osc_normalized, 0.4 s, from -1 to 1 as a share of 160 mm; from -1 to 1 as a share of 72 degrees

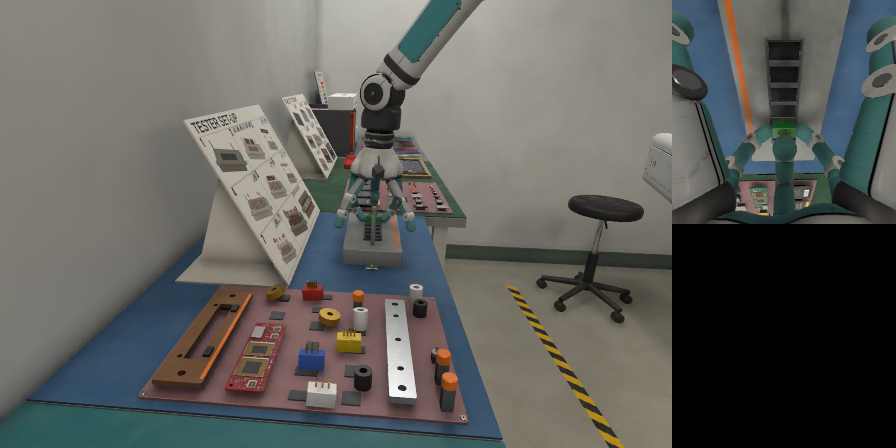R 621 -103 46, 3 0 -100, 82 -58 3, 92, tips 0 -119 127, 110 -36 130, 14 18 147, 13 -17 93, -21 -7 146. Camera 358 720 322, 37 -87 -32, -92 -40 2

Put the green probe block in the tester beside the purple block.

[0.000, 0.000, 0.000, 0.000, 0.000, 0.000, -0.22, 0.000, 0.000, 0.000, 0.000, 0.000, 0.000, 0.040, 0.041, 0.003, 0.000, 0.000, 0.000, -0.069, -0.029, 0.006]
